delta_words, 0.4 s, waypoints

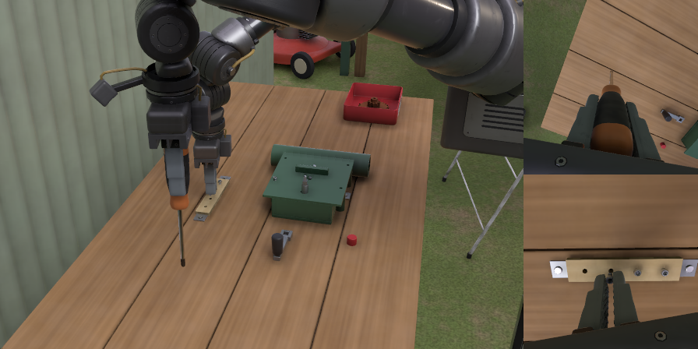R -112 682 1160, 0 100 0, 4 0 100, 8. L -114 429 748, 0 100 0, 3 0 100, 29. Base. Camera 721, -1 49 87, 100 1 0

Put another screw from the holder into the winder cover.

R right 19 up 60 away 12 ccw 33 close 8 L up 1 close 28 B500500500
